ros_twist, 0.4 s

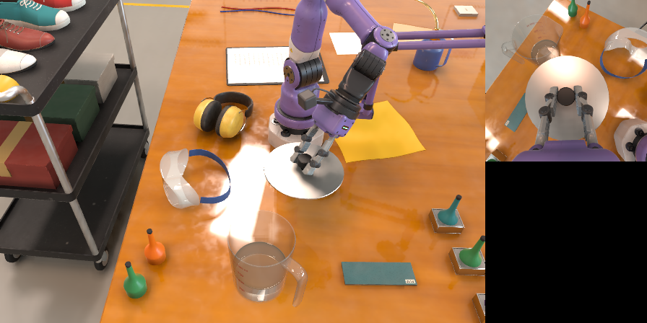R 290 4 192, 36 -45 -82, -79 -62 -1, 26. Camera 874 -54 762, -71 -7 -70, -10 100 0

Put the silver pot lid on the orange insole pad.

twist: {linear: {x: -0.189, y: 0.092, z: -0.075}, angular: {x: 0.00, y: -0.01, z: -0.38}}
gripper: {position: 0.016}
